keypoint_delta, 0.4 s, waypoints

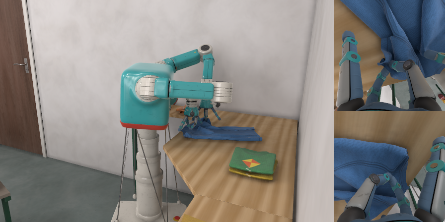R 137 520 1452, 0 100 -1, -68 1 74, 0, tips 0 -3 122, 93 0 111, 0 5 123, -90 0 114. L 236 511 1582, 1 100 0, -2 0 -100, 0, tips 0 8 121, 84 0 118, 0 -6 119, -75 0 122. Base. Camera 564, 0 28 96, 100 0 0

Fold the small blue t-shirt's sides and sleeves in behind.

R500510500500500500500500500t500503499i493500505m500495498r501500501 L500500499t500478483i501500500m500527477r500500500 B500500500
